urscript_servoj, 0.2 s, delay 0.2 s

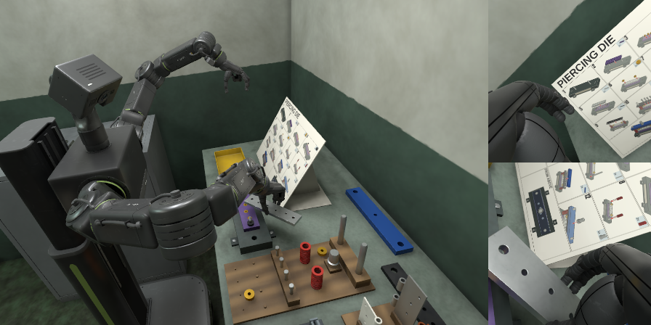R joints 119 43 -123 117 71 -43 43, 515 -109 91, 9 -11 -99, 78 63 -1, 38, tips 13 11 104, 21 62 106, 6 62 105, -9 36 47, -19 35 42. L joints 151 62 -121 99 -81 79 -148, 500 328 334, 0 0 -100, -100 0 0, 65, tips 13 0 104, 20 -78 105, 5 -78 105, -8 -34 56, -18 -33 50. Torso joints 610. Base. Camera 357 -743 680, 11 83 -54, 98 -19 -9
servoj([2.0743, 0.7424, -2.1541, 2.0404, 1.2358, -0.7527, 0.7473]) # right
rq_move(135) # right
set_thumb([0.013, 0.011, 0.104]) # right
set_index([0.021, 0.062, 0.106]) # right
set_middle([0.006, 0.062, 0.105]) # right
set_ring([-0.009, 0.036, 0.047]) # right
set_little([-0.019, 0.035, 0.042]) # right
servoj([2.6275, 1.0879, -2.1060, 1.7207, -1.4066, 1.3795, -2.5771]) # left
rq_move(49) # left
set_thumb([0.013, 0.000, 0.104]) # left
set_index([0.020, -0.078, 0.105]) # left
set_middle([0.005, -0.078, 0.105]) # left
set_ring([-0.008, -0.034, 0.056]) # left
set_little([-0.018, -0.033, 0.050]) # left
set_torso([0.610])
set_base([0.000, 0.000, 0.0000])

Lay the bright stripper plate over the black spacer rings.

servoj([2.0771, 0.5965, -2.0772, 2.1595, 1.0986, -1.0774, 1.3432]) # right
rq_move(180) # right
set_thumb([0.015, 0.042, 0.096]) # right
set_index([0.019, 0.045, 0.101]) # right
set_middle([0.005, 0.048, 0.100]) # right
set_ring([-0.009, 0.036, 0.046]) # right
set_little([-0.018, 0.035, 0.042]) # right
servoj([2.6280, 1.0896, -2.1062, 1.7223, -1.4075, 1.3791, -2.5767]) # left
set_index([0.020, -0.079, 0.105]) # left
set_ring([-0.009, -0.034, 0.055]) # left
set_little([-0.017, -0.033, 0.049]) # left
set_base([0.000, 0.000, -0.0001])
